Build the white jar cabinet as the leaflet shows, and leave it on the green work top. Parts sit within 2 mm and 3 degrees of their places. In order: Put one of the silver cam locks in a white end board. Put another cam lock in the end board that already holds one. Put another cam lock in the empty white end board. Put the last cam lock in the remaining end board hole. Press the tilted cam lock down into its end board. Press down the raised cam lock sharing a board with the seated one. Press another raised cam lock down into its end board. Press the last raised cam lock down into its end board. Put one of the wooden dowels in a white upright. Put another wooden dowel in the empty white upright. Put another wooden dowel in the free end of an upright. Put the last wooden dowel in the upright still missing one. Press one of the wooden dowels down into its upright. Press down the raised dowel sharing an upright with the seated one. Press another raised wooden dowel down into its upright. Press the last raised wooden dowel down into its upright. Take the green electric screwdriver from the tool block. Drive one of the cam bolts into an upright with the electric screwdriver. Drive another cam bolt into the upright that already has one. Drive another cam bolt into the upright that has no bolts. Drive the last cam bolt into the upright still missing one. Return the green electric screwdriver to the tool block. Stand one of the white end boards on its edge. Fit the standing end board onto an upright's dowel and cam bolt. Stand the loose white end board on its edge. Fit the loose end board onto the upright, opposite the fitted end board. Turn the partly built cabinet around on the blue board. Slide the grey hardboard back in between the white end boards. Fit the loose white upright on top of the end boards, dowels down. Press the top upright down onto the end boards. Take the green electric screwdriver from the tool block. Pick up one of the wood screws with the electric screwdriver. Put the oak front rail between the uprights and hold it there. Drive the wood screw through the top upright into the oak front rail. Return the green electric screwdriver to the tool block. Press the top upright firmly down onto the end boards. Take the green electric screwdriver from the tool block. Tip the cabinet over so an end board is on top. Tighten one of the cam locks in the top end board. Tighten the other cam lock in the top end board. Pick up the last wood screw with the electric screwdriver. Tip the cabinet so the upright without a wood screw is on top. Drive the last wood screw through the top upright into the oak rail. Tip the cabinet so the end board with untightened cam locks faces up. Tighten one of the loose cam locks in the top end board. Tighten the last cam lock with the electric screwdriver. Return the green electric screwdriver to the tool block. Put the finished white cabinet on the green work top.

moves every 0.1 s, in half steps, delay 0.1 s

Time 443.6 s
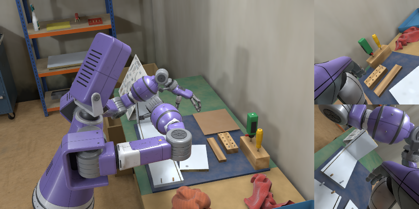C529 R499733614527595512494489599089t515494624i521599626m503599626r487598622e510689515 L529734648513599493402514516096t515512623i521396625m504394625r487393622e434725650

R589532465519534505500r500507500e508542441 L589558475491492482500
R589532465517532504500r500503500 L582564477493494484500
R591532467517532504500 L575570479493494484500
R591530467519534503500i500501500 L558572484495494488500
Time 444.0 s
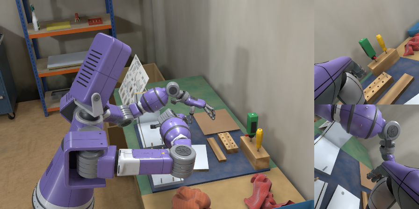C529 R518740607527594519519476595096t515488623i521605624m503606625r487607622e512698502 L547747643524596488404526510096t515512623i521396625m504394625r487393622e444732641

R589532465519534503500 L542572488498496490500
R585538467519532505500 L526572493500498494500
R584546469517530504500e484548473 L519574495498498496500
R572556474514526502500e483546483 L515566497
